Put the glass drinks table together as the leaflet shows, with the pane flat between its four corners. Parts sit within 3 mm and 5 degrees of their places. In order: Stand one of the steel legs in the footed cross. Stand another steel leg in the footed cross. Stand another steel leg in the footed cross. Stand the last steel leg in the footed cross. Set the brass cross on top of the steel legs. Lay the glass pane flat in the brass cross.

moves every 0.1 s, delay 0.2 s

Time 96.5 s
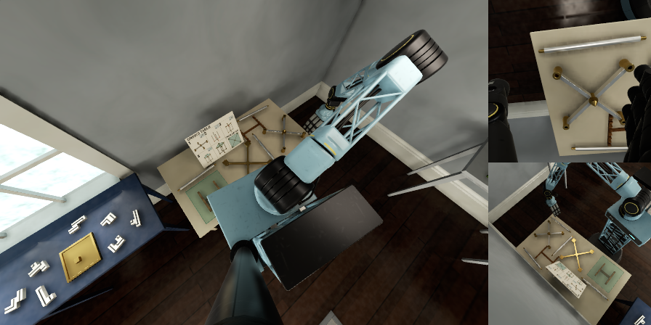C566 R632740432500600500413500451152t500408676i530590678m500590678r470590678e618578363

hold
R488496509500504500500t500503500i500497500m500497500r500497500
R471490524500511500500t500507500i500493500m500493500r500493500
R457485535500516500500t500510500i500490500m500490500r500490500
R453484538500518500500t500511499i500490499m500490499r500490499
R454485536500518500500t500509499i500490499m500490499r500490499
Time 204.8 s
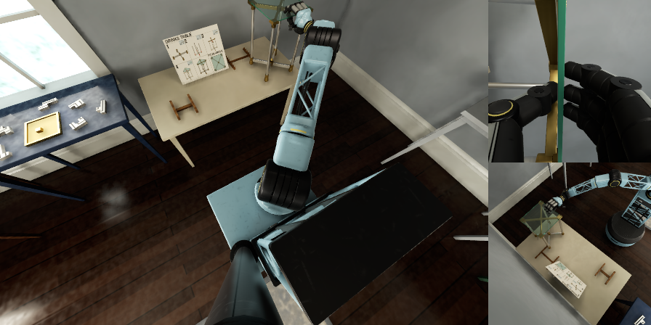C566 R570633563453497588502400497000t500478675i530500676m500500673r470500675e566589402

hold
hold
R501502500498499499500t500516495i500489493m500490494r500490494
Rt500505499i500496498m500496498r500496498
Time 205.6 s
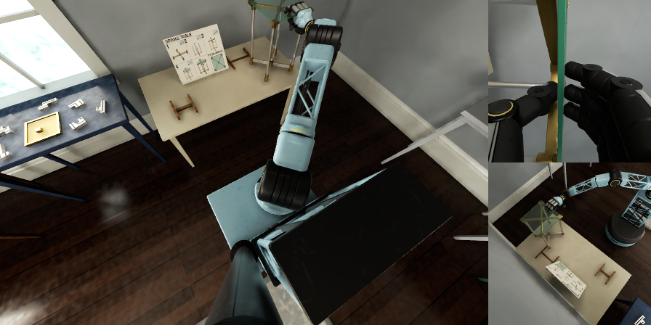C566 R570634562452499588501400499002t500476675i530502676m500502673r470502675e566589401

Rt500497500i500502500m500502500r500502500
Rt500492500i500510500m500512502r500511501
Rt500491500i500516500m500519502r500517501
Rt500493501i500520501m500520504r500521502
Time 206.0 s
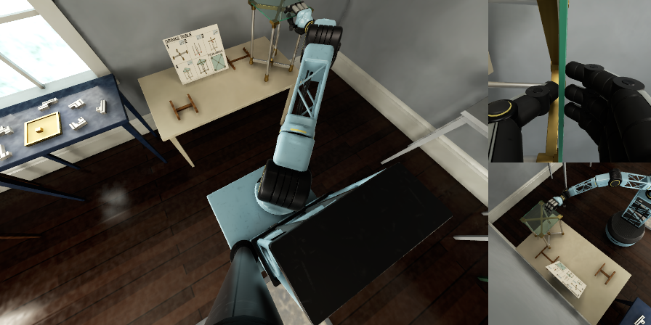C566 R570634562452499588501400499008t500474675i530505676m500505674r470505675e566589401

Rt500497501m500512503r500514502
Rt500500501i500508502r500507502
Rt500502500i500503501
Rt500503500m500501500
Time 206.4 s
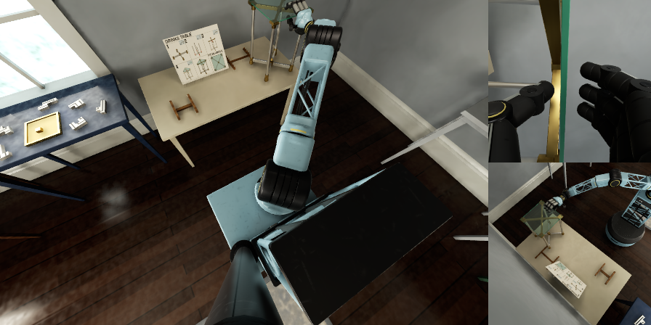C566 R570634562452499588501400499033t500467676i530524677m500524678r470524678e566589401

Rt500503500
Rt500503500
R501500498t500503500
R504500493t500503500
R508499485
R514500476
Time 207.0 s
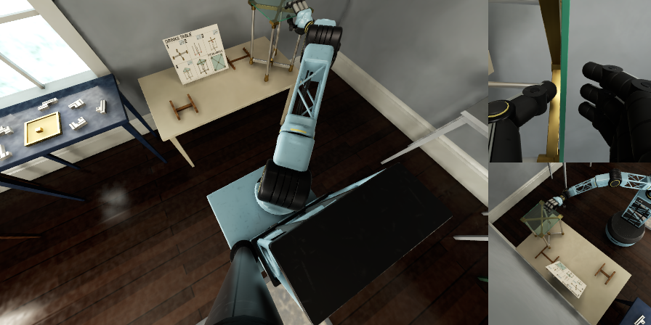C566 R571634561452499588501400499029t500472676i530524678m500524678r470525678e567588401

R518500468
R522501461
R523499458
R522499460
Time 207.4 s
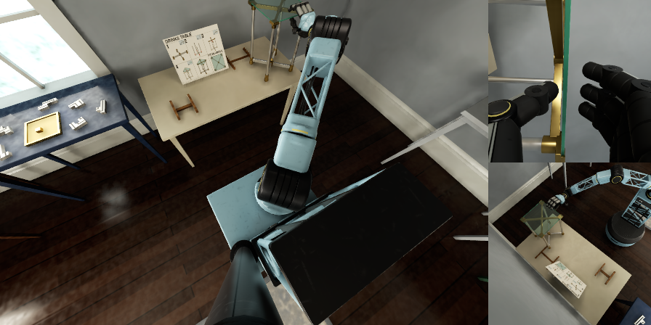C566 R576634551453499588501400499028t500473676i530524678m500524678r470525678e570577396

R518499467
R513501476
R509501484
R504500492
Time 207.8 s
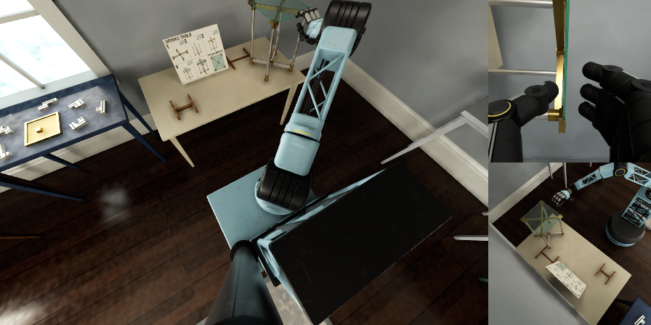C566 R585634536453499588501400499028t500473676i530524678m500524678r470525678e574568390

hold
hold
hold
hold
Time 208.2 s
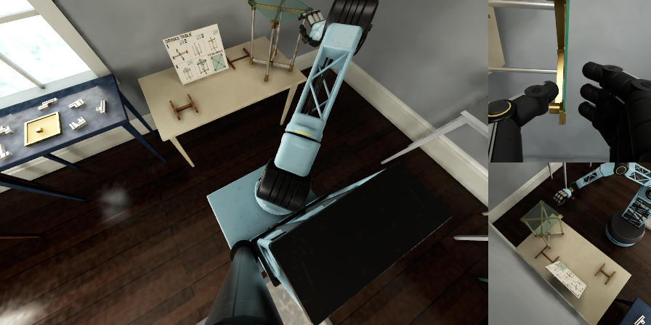C566 R587634533452499588501400499028t500473676i530524678m500524678r470525678e574567390

hold
R501501500
hold
hold
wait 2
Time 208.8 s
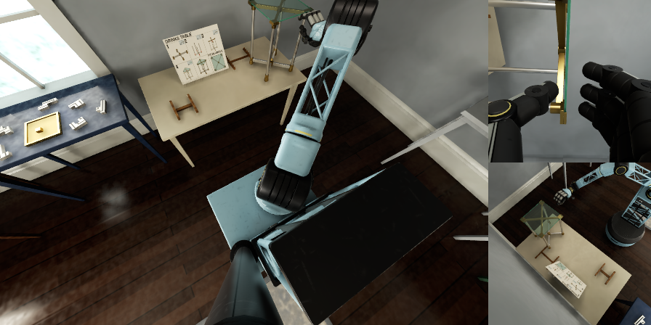C566 R587635533452499588501400499028t500473676i530524678m500524678r470525678e575568390

R500500500
hold
hold
hold
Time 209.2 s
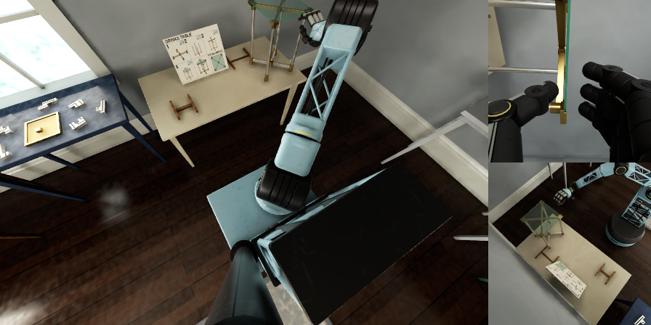C566 R587635533452499588501400499028t500473676i530524678m500524678r470525678e575568390

hold
hold
hold
hold
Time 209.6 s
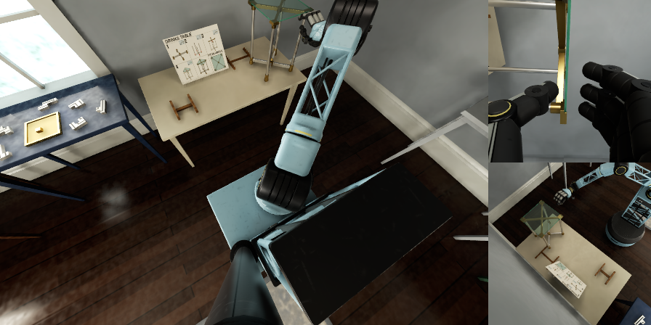C566 R587635533452499588501400499028t500473676i530524678m500524678r470525678e575568390

done
